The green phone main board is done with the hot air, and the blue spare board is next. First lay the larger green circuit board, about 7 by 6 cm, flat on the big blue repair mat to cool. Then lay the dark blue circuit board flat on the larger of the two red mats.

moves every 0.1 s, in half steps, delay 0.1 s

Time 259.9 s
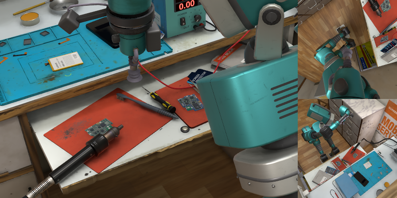C538 R488614410497600501478498597040e534580462

hold
R498508510501498501500
R497520528501498504500
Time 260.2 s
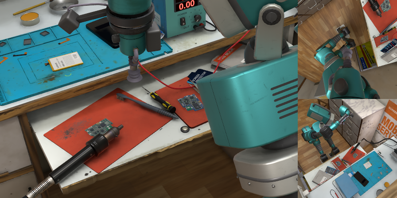C538 R487615411496600502477497597040e534581463

R494534548501496507500
R491546562504492510500
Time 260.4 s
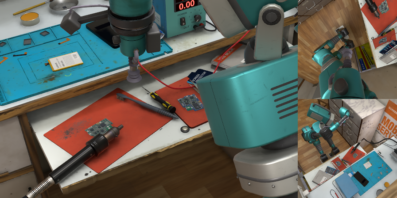C538 R487619416494600502476496597040e536582467

R489552569507488513500
R488556573507488516500
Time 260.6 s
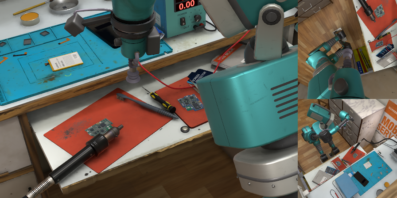C538 R485624424489599504472493596040e538585473

R487560575507488516500
R487560575508486517500
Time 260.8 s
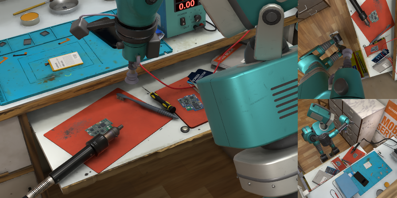C538 R484631432482598506468489594040e541589479

R485560573510486518500
R484562572510486518500
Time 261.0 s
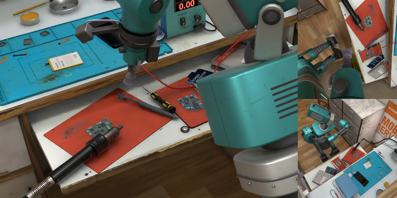C538 R482638441475596508464483592040e544593485

R482564571511486517500
R481566569511486517500
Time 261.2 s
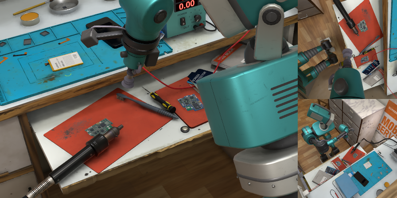C538 R481643446470595510461478590040e546596487

R480568565510488516500
R477570562510490516500e515536521
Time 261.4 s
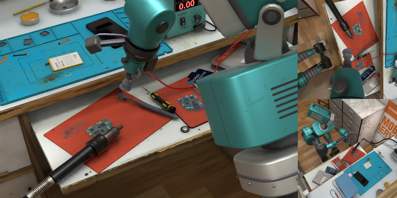C538 R478653456462592512458471586040e550603493

R474570556510490513500
R473570549508492511500
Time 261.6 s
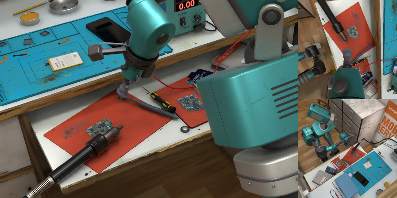C538 R476659461457589514457467584040e551604494

R473562538506494509500
R476550524
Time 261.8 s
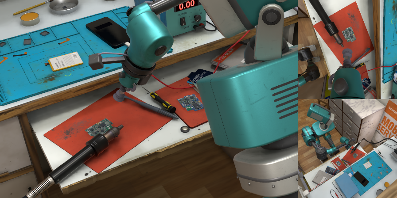C538 R472668466453587515455462581040e551612496

R486532511501500501500
R494512503
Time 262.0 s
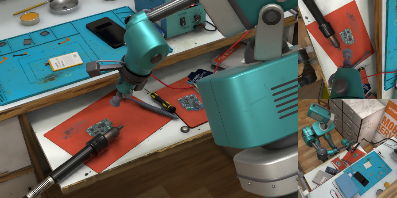C538 R470672468453587515455462581040e550614496

R500502500
hold
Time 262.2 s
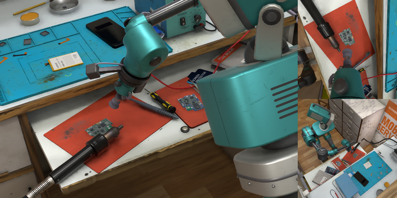C538 R470672468452587515456462581040e550615496

R500500500
R490508504499500493500
R476522507495500483500
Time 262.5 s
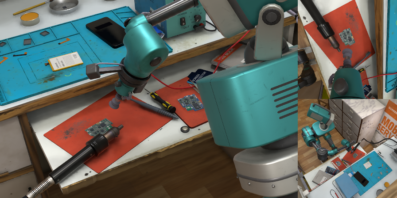C538 R469672468453587515455462581040e549615495

R470534510490500473500
R470540510490500467500
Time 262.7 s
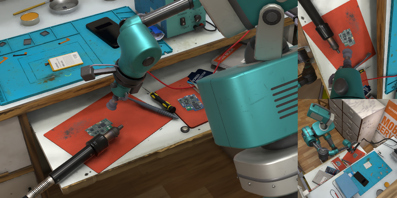C538 R466676469461591513452468582040e544619493

R474542508490500467500
R480544505489500466460
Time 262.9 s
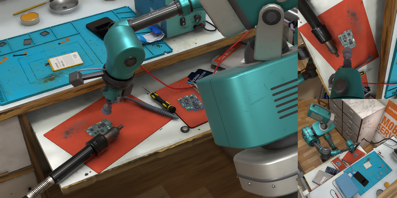C538 R463680470473596509449478583040e538623489

R486544506489500469500
R490544504492500474500
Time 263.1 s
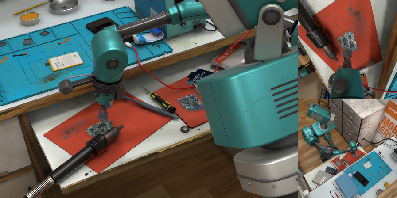C538 R461685471486599505446488584040e533628484

R496538501495500483500
R497526500
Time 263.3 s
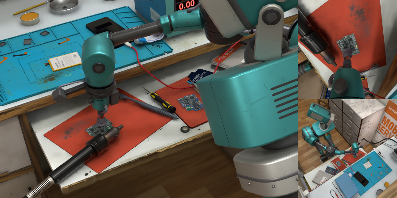C538 R460689471493600502446494584000e531630482

R499516501
R500510500
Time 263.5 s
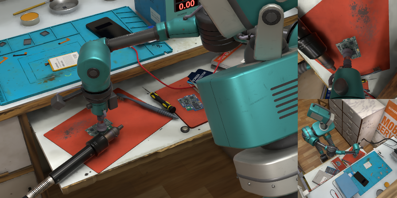C538 R460693471496600501446497584000e530632480

hold
R500504500
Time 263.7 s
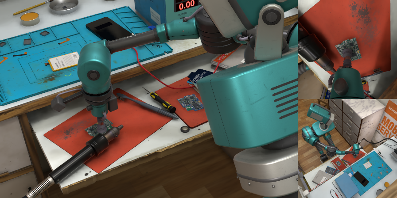C538 R460693471496600501446497584000e530632480

hold
hold
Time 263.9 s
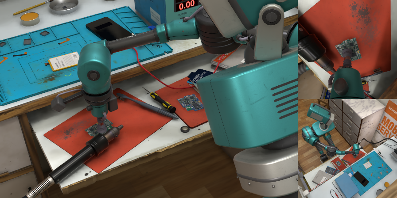C538 R460693471496600501446497584000e530632480

R501482499
R503458500503502503500
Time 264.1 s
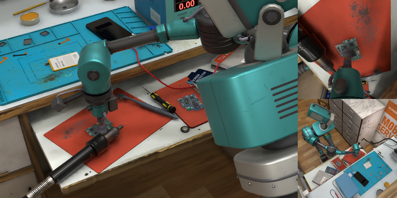C538 R460693471496600501446497584000e530632480

R506430503504508507500
R508410506508514511500
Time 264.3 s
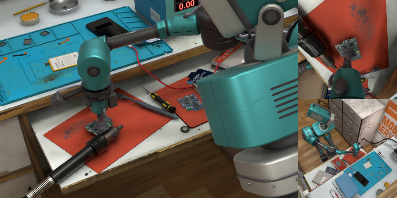C538 R461687471495600502447495585000e532627482

R515402519510518516500
R522406534510520518500
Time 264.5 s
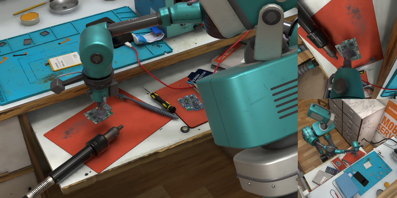C538 R462676472490599506452489587000e535619486

R528422560513520521500
R530440579513522521500
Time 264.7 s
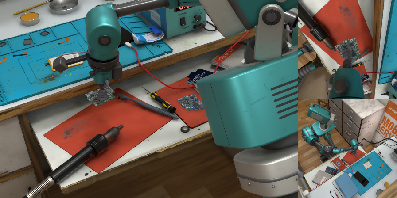C538 R464666477482598511460482590000e542613490

R527464594510522524500e562470535
R524482602510522524500e560488533
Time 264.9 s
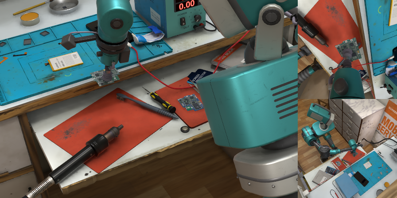C538 R467661484477596516468477592000e545612493

R522496602508520523500e555508530
R520506598508516520500e551514526
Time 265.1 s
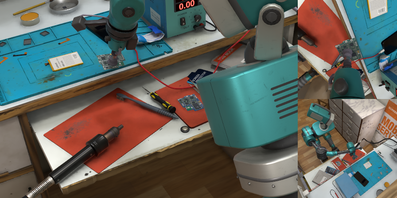C538 R470659498468592523480470593000e555611498

R519510582507512516500e541512519
R516508560504508510500
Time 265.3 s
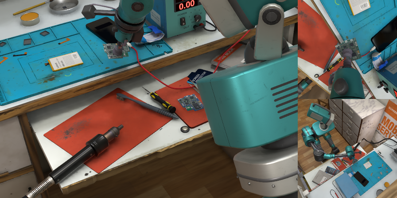C538 R472660508463589527488467593000e560612500

R508506531501504504500
R501502510501502501500
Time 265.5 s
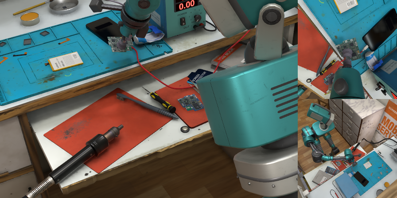C538 R474661513461588528491466593000e561613501

R500500500
hold
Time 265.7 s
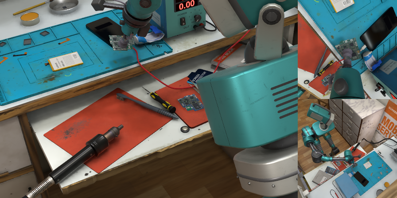C538 R474661514461587529492465593000e561613501

R499502501499500499500
R494508506492500489500
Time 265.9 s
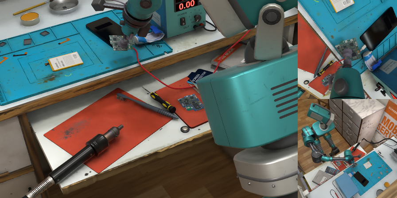C538 R474661514461587529492465593000e561613501

R489516508486500480500
R487520507482500476500
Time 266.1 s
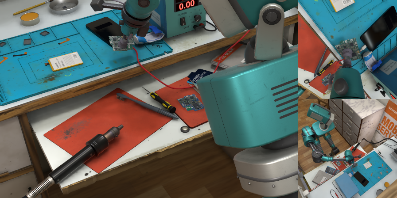C538 R473662515466591525490470595000e557615499

R490520504480500474500
R493520504480500474500
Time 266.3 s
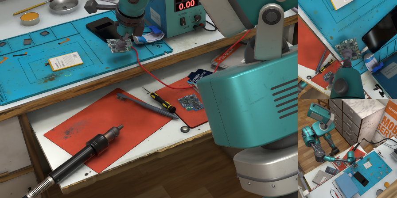C538 R472665516475595518487478597000e551617497

R493520504482500476500
R493522504485500476500
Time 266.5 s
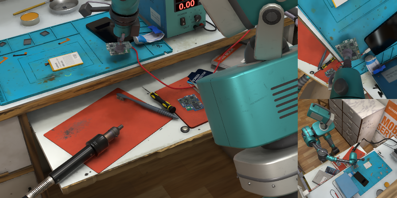C538 R471667516485598511485487598000e544620493

R496524501486502477500
R499522501490502487500
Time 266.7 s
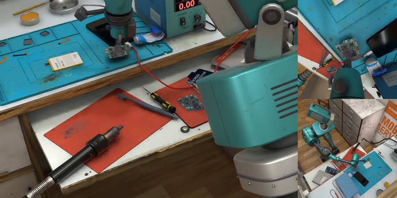C538 R470670517494600505484495599000e536623487

R501518501
R501514501
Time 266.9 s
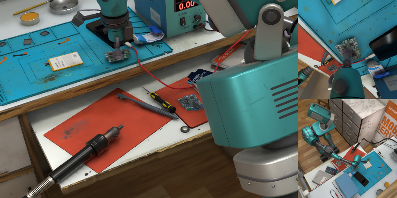C538 R470672516498600501485499599000e534624485

R500508503500500500530
R499504501
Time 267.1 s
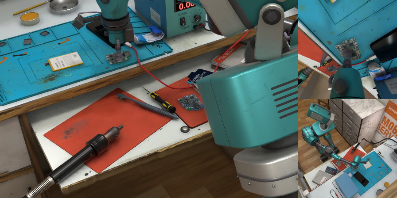C538 R471673516498600501485498599000e534625485

hold
hold
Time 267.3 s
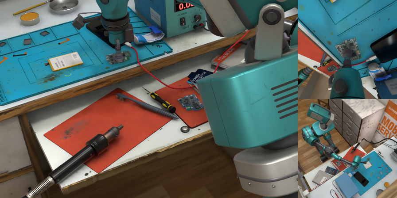C538 R470673517498600501484499599040e534625485

hold
hold
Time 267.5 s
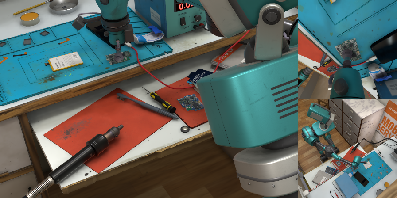C538 R470673517498600501485499599040e534625485

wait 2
R507482496501498501500
R517462492503498503500
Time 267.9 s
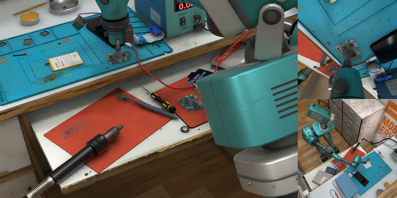C538 R470673517498600501485498599040e534625485

R533460482507498507500
R546466472510494510500
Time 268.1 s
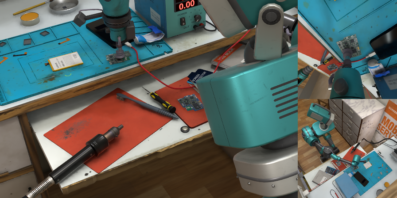C538 R473668515496600503484496599040e544620493

R558470465511492511500
R570476457515490516500
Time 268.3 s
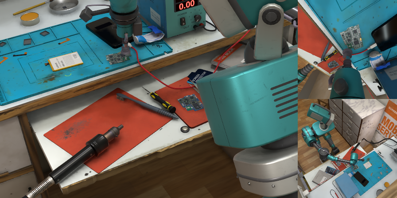C538 R479665512492599508481491598040e554616498

R581484451518488519500
R588494447520488520500
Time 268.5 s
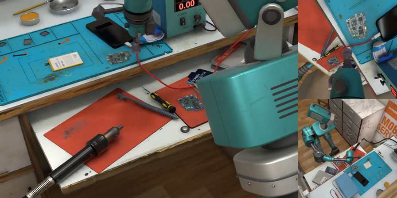C538 R487662507484598514478483596040e567612503

R590502443520488520500
R590510443520490517500
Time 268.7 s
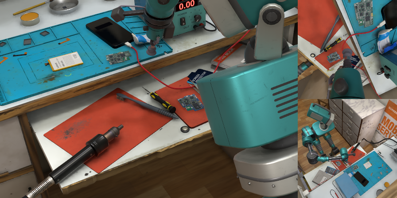C538 R494662502478596519476476594040e573611504

R588520447518490513500e581488499
R584528451511494509500
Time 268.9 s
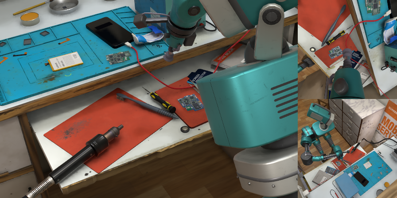C538 R504663496470592526475467591040e584610505

R575534454504498504500
R555540465501498501500
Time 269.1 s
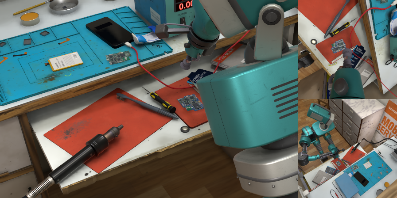C538 R516666489465589530474460588040e595610504

R533538479
R516524490
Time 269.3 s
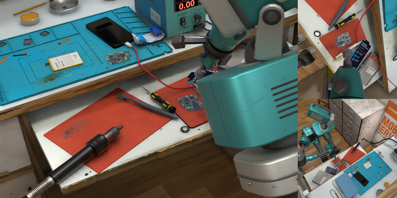C538 R520670487464589530473460588040e597611504

hold
hold
